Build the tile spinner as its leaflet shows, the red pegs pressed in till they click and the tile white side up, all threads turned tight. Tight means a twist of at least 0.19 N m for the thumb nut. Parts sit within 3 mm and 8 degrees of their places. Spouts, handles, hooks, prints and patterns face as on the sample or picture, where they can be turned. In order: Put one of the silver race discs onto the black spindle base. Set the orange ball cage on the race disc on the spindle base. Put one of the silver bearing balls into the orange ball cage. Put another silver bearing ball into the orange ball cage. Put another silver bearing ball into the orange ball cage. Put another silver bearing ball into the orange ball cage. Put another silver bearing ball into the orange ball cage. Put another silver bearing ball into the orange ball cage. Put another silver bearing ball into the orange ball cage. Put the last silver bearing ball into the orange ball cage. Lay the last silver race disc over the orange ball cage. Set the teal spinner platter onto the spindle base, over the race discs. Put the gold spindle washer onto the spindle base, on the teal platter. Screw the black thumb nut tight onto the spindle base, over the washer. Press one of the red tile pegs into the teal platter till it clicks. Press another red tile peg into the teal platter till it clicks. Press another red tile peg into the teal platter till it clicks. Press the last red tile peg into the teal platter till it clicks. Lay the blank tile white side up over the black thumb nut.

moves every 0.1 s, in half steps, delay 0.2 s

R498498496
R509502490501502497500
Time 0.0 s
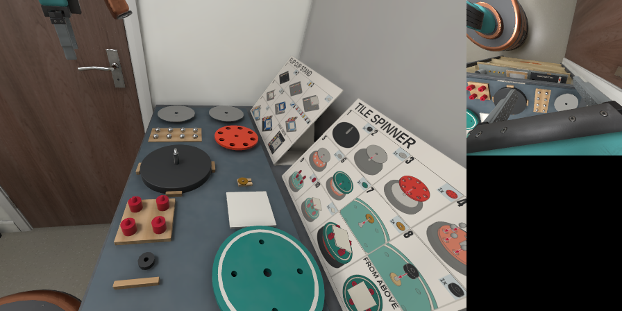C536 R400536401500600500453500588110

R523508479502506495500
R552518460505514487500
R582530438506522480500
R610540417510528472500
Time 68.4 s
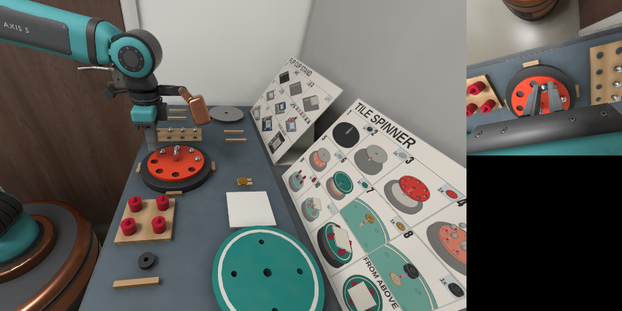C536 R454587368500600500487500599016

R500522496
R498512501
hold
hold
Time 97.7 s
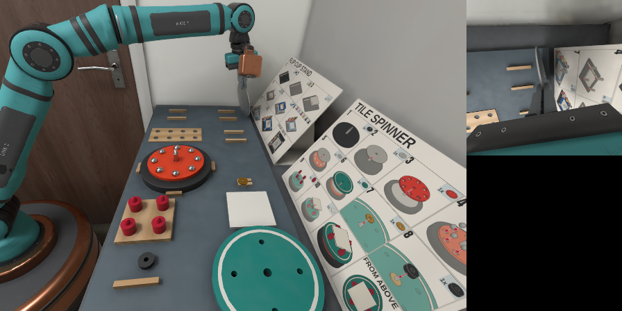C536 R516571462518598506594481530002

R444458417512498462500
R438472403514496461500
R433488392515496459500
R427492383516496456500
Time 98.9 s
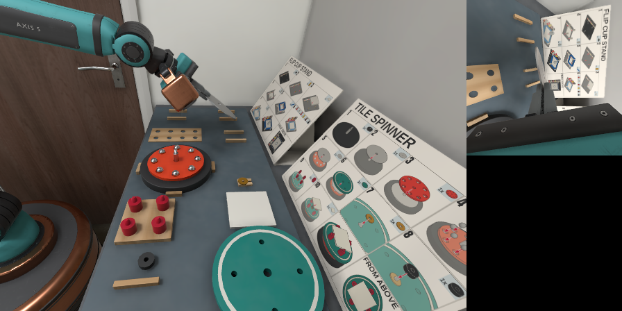C536 R482564408578556529553417520002

R463510440506508480500
R469508450505506482500
R472506456505504482500
R473506459504504485500
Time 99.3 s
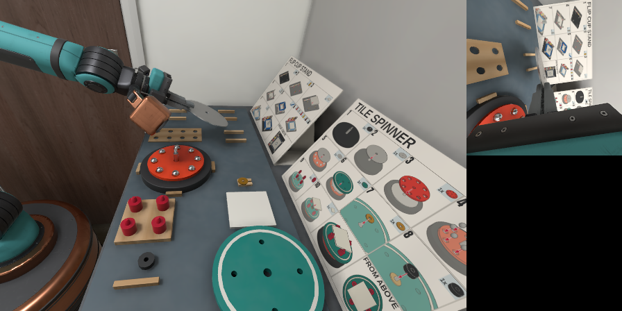C536 R475567396586543527541410514002

R473504459504506485500
R474504461504506485500
R472506456504506483500
R467508449505504481500
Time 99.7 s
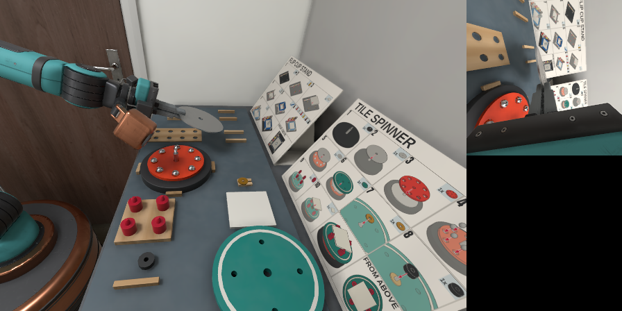C536 R471569388590534526533406510002

R463510440506506480500
R459516431508506479500
R459520426506506480500
R461522432504502483500
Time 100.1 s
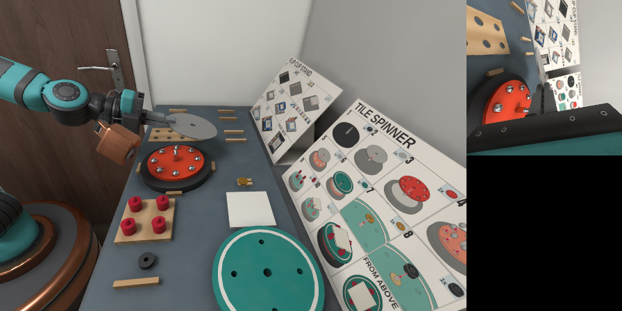C536 R465572379594524524523403506002

R467522440503502486500
R477518458502500490500
R483510470
R490502487
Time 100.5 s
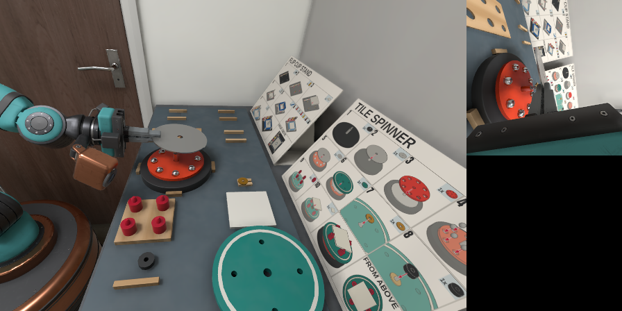C536 R459576367596514523514401504002

hold
R497496499
hold
hold
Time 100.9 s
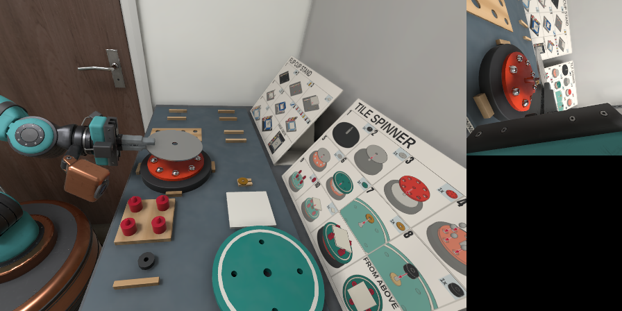C536 R457578365596513523513401503002

R497494499500500496500
hold
R499500498
R501508497
R501516497
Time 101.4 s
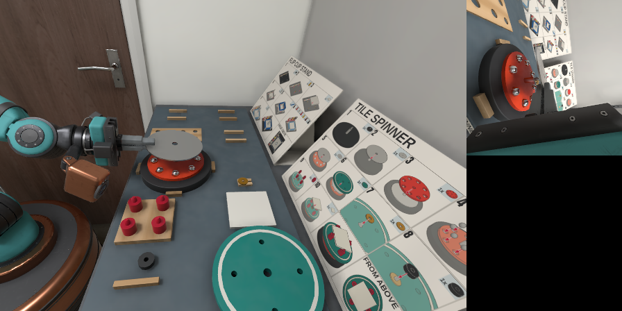C536 R457578365597513523512401504002

R501520497
R499520498
R500518500501500497500
R498514501
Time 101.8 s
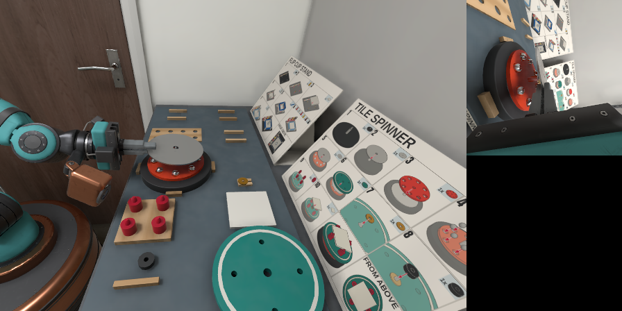C536 R458582364596513523512401504002

R498508501
R496504500
hold
R495502498
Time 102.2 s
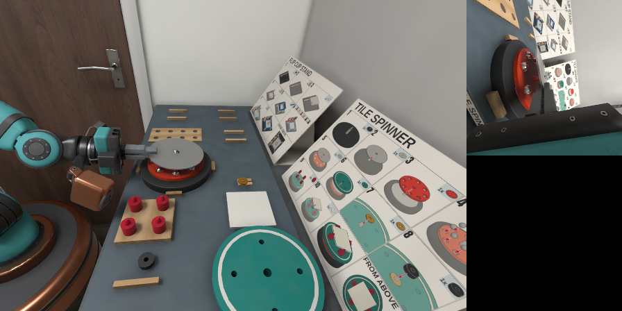C536 R458584364597512523511401503002

R496502500
R497502499
R498502501
hold
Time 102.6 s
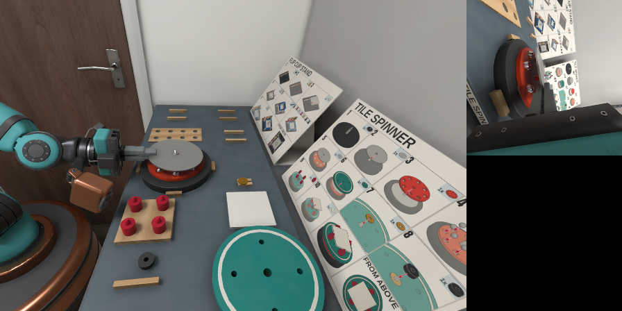C536 R457585364597513523512401503002

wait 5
R498494501
hold
hold
R498496501502500499510
R498496501502500499507
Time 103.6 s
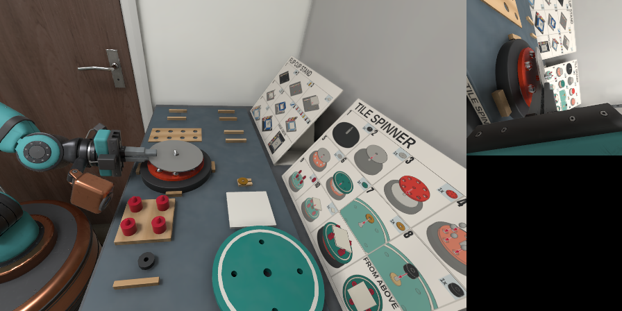C536 R457586364597513523512401503002

hold
hold
R496498500
R491498500
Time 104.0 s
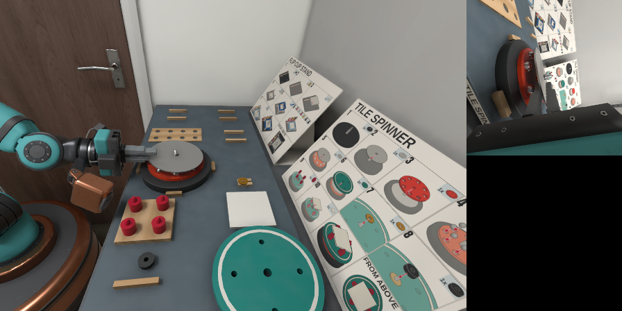C536 R457586365597512523512401503009

R486498497
R478498494
R471496493
R466490493498500501500
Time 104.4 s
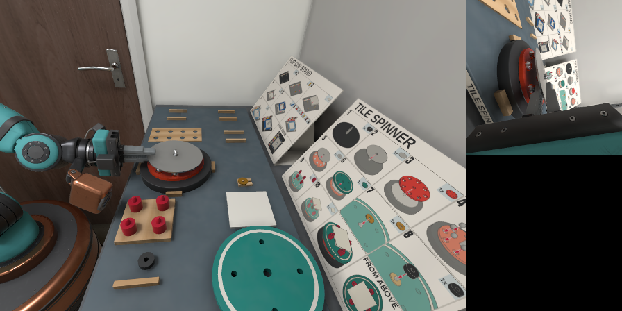C536 R456586364597512523512401503009

R466482493498500505500
R471464493496500511500
R476450491496498517500
R486446489494498522500
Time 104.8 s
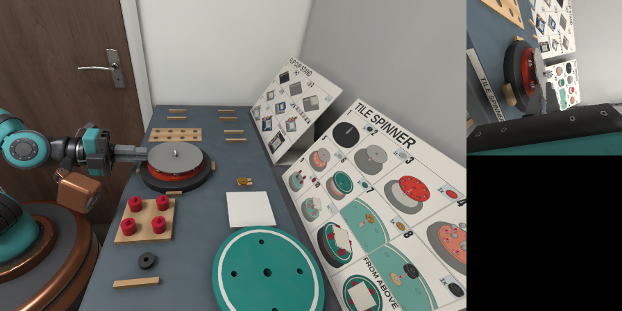C536 R450583363596515523515401504009

R495454485493498525500
R506466480492500527500
R512478473491498530500
R518488466491498534500
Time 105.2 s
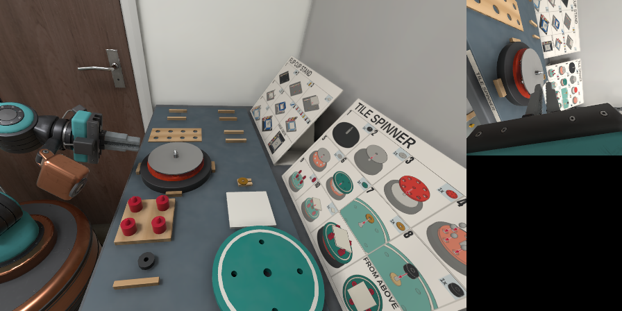C536 R449575361593529523528404508009

R520494461490498537500
R525496457489498540500
R532498444489498544500
R544498426488498547500
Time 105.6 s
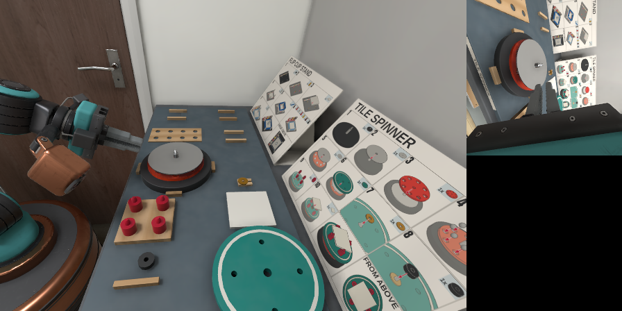C536 R453574355584550522548413513009

R561500404490504537500
R576504384492508521500
R589506374498514501500
R598508365501516488500
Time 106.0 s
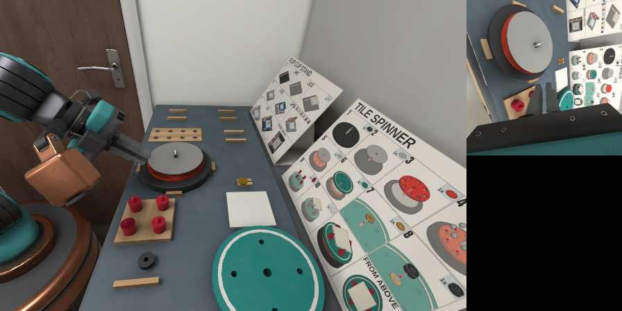C536 R463574339570569518567428517009

R603508361504520479500
R603510361503520477500
R597508368503520477500
R590508380502518480500
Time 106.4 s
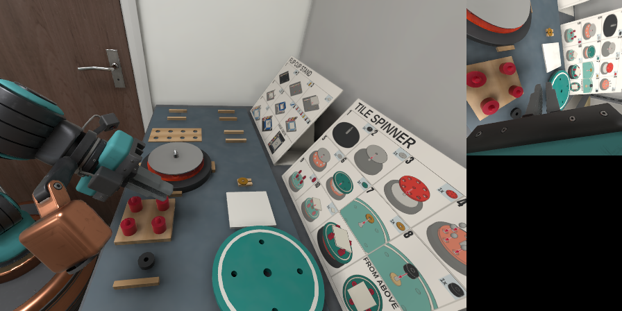C536 R481576315577563511562422510009

R570504406501516482500
R547502434501512487500
R524498465
hold
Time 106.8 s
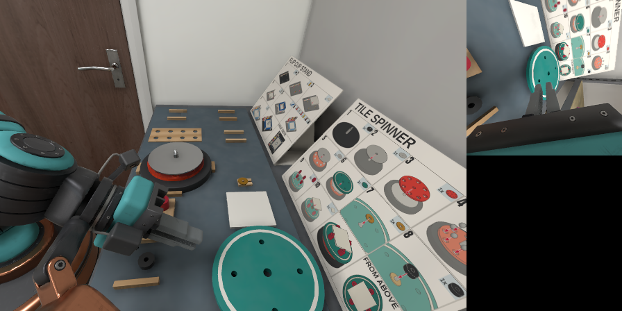C536 R495578297584555505554416503009

hold
hold
hold
hold
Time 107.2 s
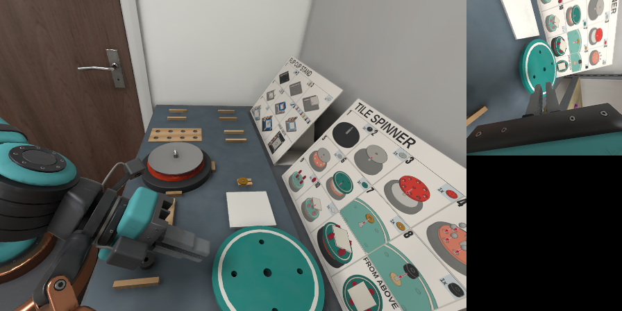C536 R496578295585553504553415502009

hold
R496496502
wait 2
R501510502500500500540
R507524501500500500540
R516544502500500500540
R520554502499500498523
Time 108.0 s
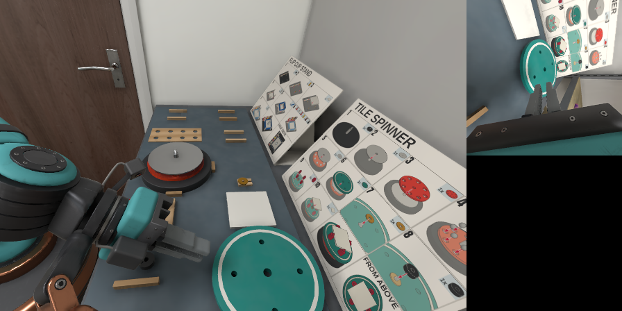C536 R497580295585553504553415502032

R521556504
R519546503
R517528504
R516518502
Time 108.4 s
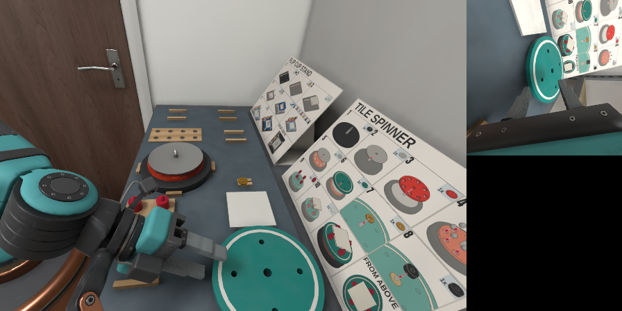C536 R501589295585553504553415503055

R516508502
R514502503
R512498501
R510498502
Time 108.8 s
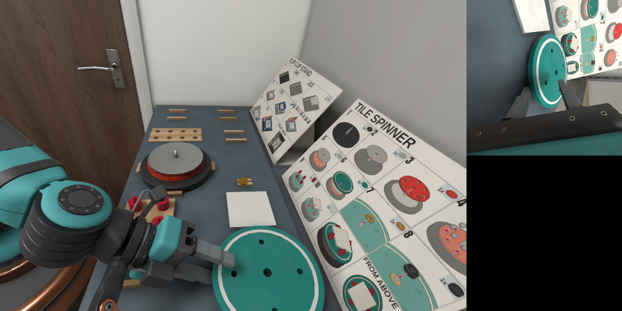C536 R504592295585553504553415503055

hold
hold
R500498500
hold
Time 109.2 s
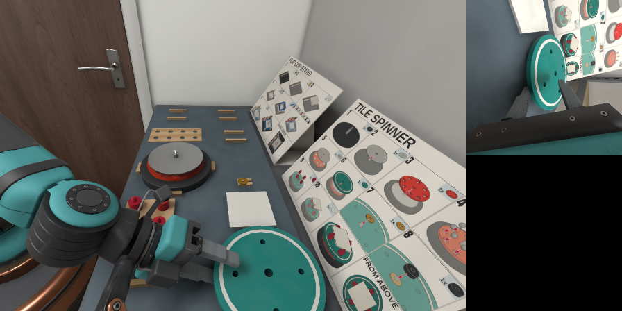C536 R505592296585553504553415503055

hold
R500496500500500500460
R500494500500500500460
R502484499499500503460
R502474499501500506473
R503468501499500507500
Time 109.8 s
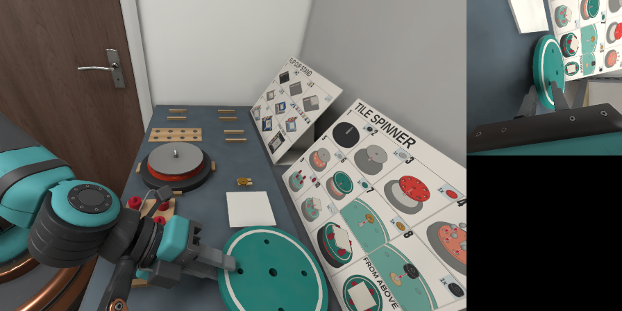C536 R506592295584554504554416503015

R501474502500502509500
hold
R497492499
hold
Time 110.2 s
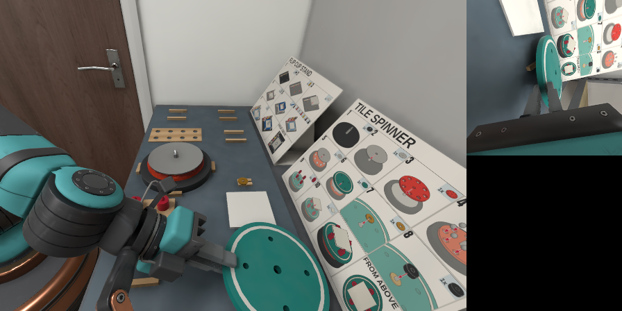C536 R507587296583556503556417503014

hold
hold
R496488500
R496476500
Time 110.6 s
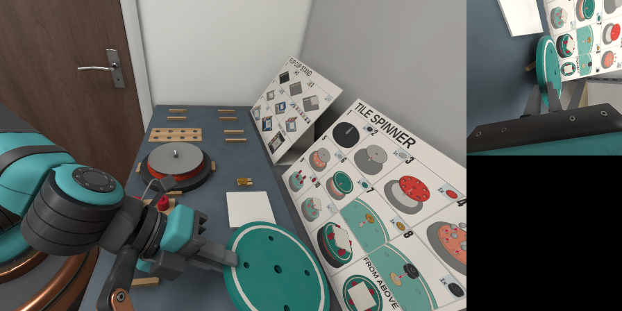C536 R507587295583556504556417503013

R494452501
R492432501
R492412501
R489404505501498502500
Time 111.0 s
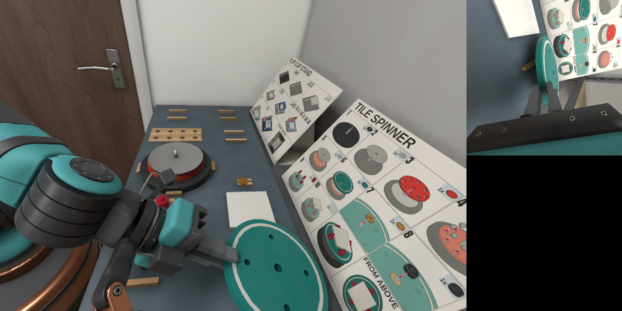C536 R506581295582557503557418503012

R478406519501494502500
R462414538499486498500
R436428569499478498500
R415444596501468497500
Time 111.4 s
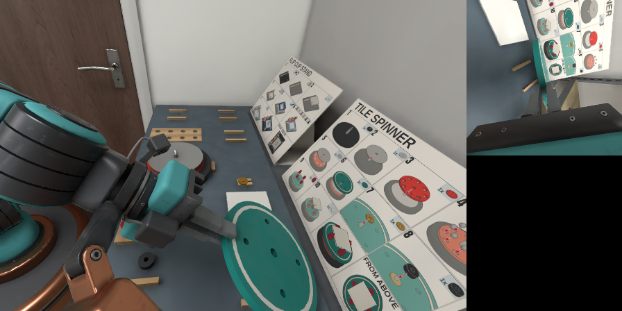C536 R503565298581559506558419504011

R398458616501464497500
R391472624501464493500
R389488627503472486500
R391504626507482477500
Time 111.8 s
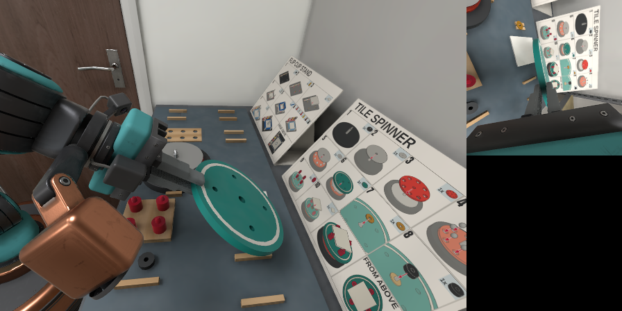C536 R487557317579558522555418516011

R397522624510496467500
R400534616514506461500
R407542606513512459500
R413542597513512464500
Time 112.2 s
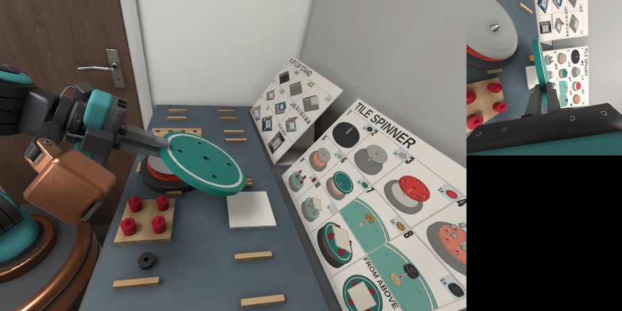C536 R470560338586542529539409514011

R424542586511510469500
R431540578510506474500
R443538564508504479500
R453534553504502485500
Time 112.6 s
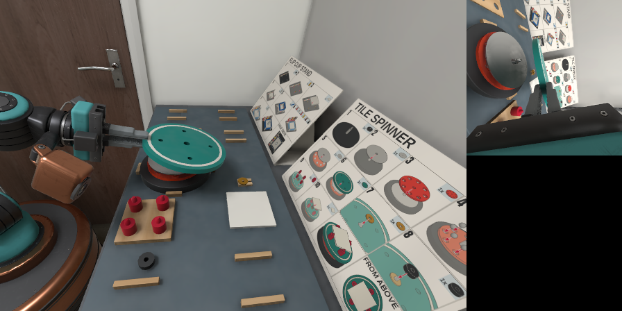C536 R456568355595521525520402506011

R467526539502500490500
R476518526501498493500
R487508515
R493500505500500496500
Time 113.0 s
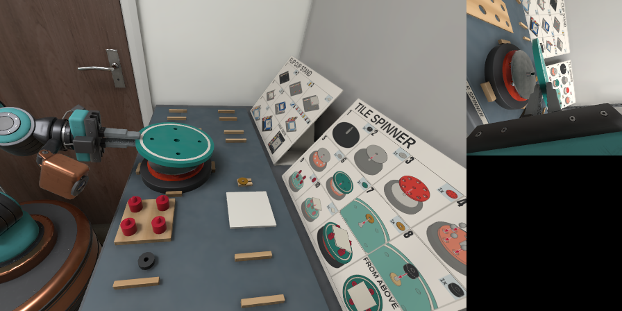C536 R449574363596514524514401504011

hold
hold
R497496499501500497500
hold
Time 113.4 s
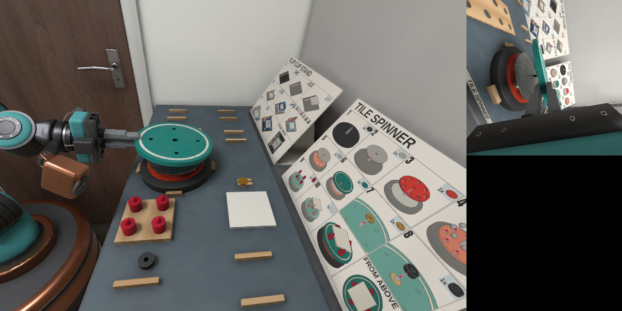C536 R449574363596513524513401504011

hold
R497496499501500497500
hold
R498498501502500495500
R498504501501500493500
R498514501502498490500
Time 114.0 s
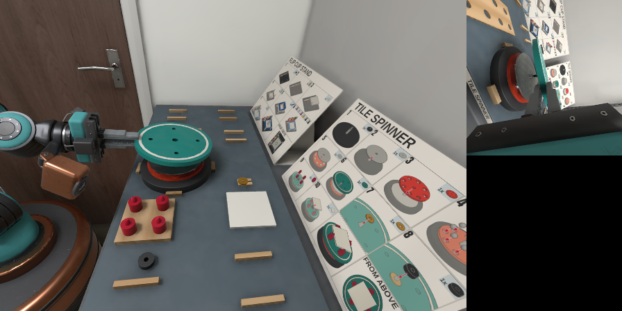C536 R448574363596512524512401503011

R497520499503498488500
R499524498504500489500
R499526498
R499522498
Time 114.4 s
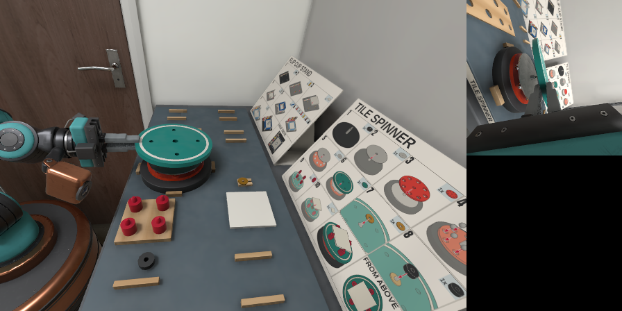C536 R448578364597506525506400502011

R500518500
R500514500
R500510500
R497506499
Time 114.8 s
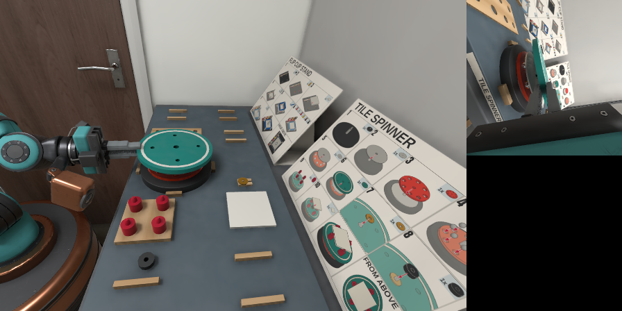C536 R449582363597506525506400501011

R495502498
hold
R496502500
R498504501
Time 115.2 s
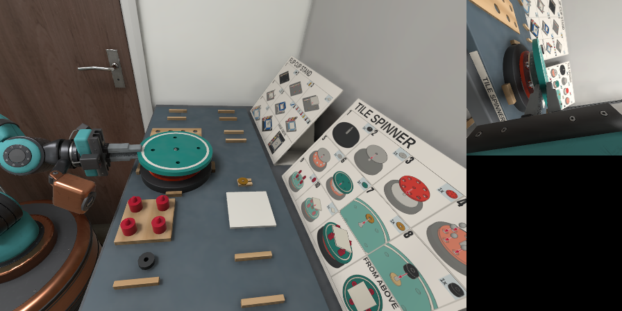C536 R449583363597505525505400501011

R498504501
hold
R500500500
hold
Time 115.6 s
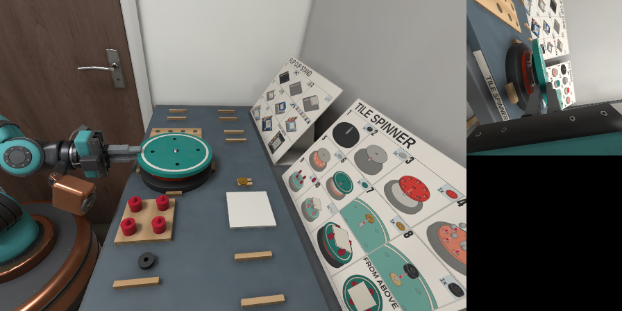C536 R448584363597506524506400501011

hold
R500500500500500496500
R498504501501500493500
R498510501503498488500
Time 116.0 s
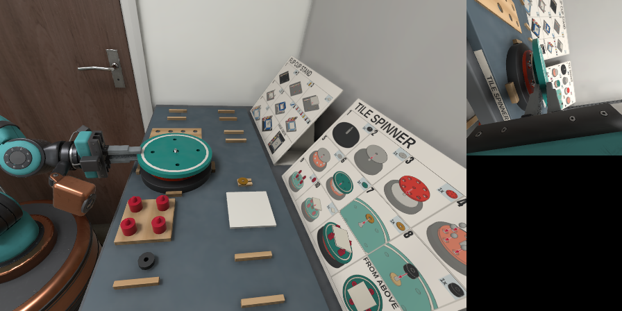C536 R448585363597505524505400501011

R500512500503498488500
R500510500502498490500
R500506500502500495500
R498502501501500497500
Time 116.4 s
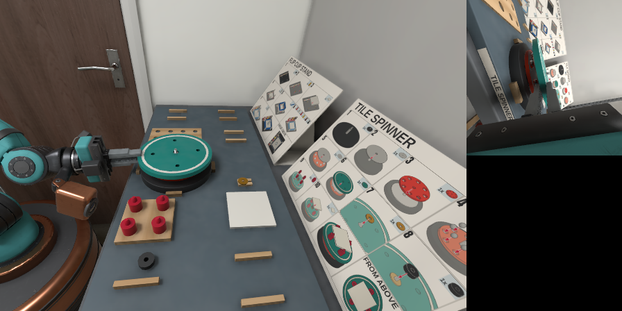C536 R448587363597499525499400500011

hold
hold
R500500500500500500519
hold
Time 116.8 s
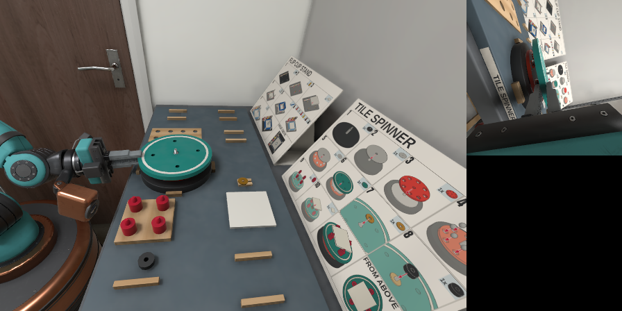C536 R448587363597498525498400500011

hold
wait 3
R494496501
R488496499
R483494496499500503500
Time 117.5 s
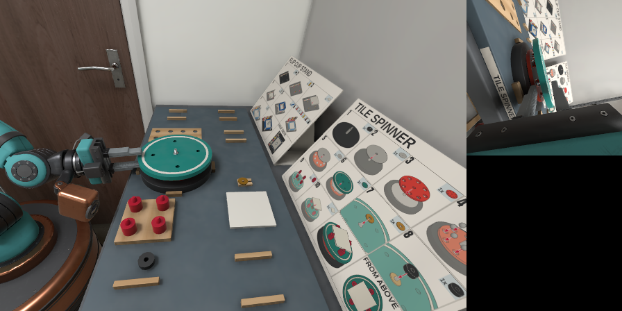C536 R449588363597498525498400500030

R477488493498500505500
R475476493496498515500
R473460494493498525500
R483452496492498532500
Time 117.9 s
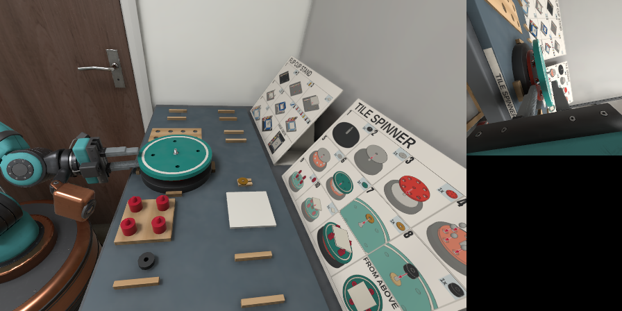C536 R446587363597501525501400500030

R492452497491500534500
R505460496491500534500
R515470495488500533500
R524478496488498533500
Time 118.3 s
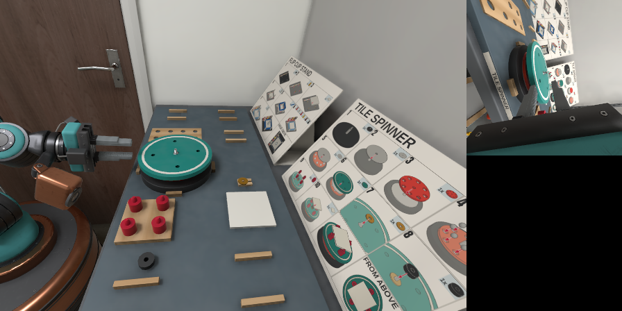C536 R443579362595520526519402505030

R531486497489498535500
R535490496489498535500
R538492497488496538500
R544490496485494541500
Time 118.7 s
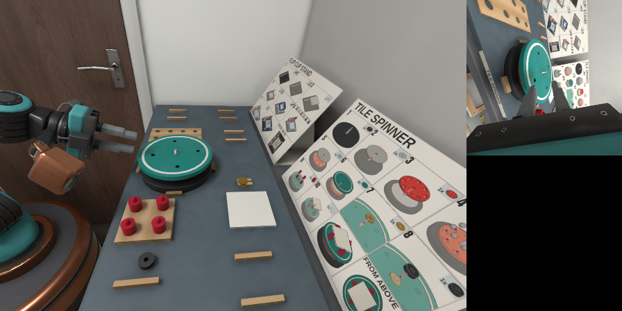C536 R448576362588541524539409511030

R552488495483492547500
R567486493477482547500
R580484493469470544500
R592488495463452536500
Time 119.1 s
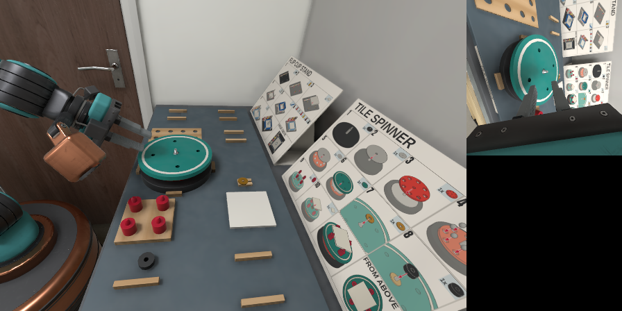C536 R456574361574564523560423521030

R601496497460440528500
R603506496459432522500
R608516497460428519500
R605526496460426518500
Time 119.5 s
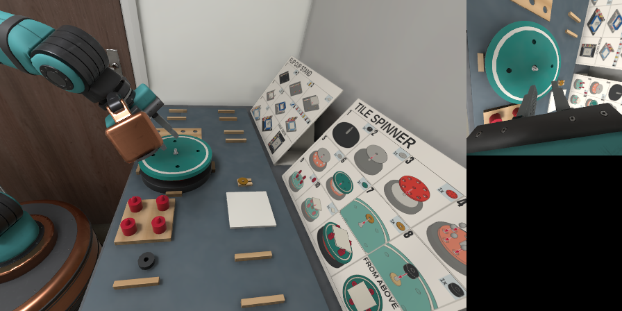C536 R473573360550583524564446555030

R607534495460426518500
R606544493460428518500
R606550493462430517500
R601556491463432516500
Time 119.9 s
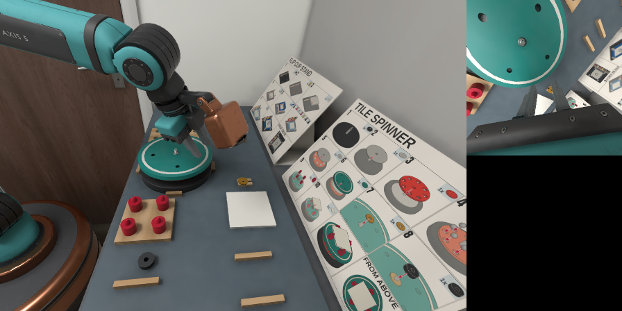C536 R493578359529594519535471589030

R591556493467438514500
R569548494473452512500
R546536495482468508500
R523518499490484502500
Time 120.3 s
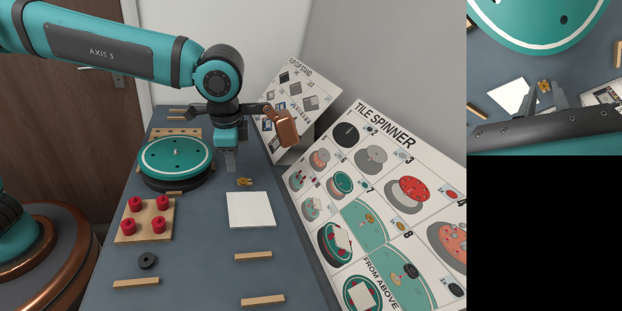C536 R511588357513599507497494600030

R508506499496494500500
hold
R498496501500500500500
hold
